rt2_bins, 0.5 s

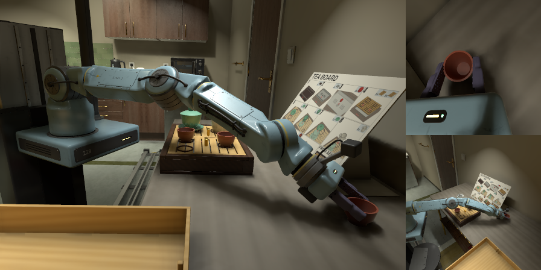R 941 -85 854, 85 -16 -50, -19 -98 0, 51. Base. Camera 855 -548 1098, -42 86 -28, 89 45 3

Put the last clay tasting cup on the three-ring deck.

0 128 128 140 128 128 128 107 128 128 128
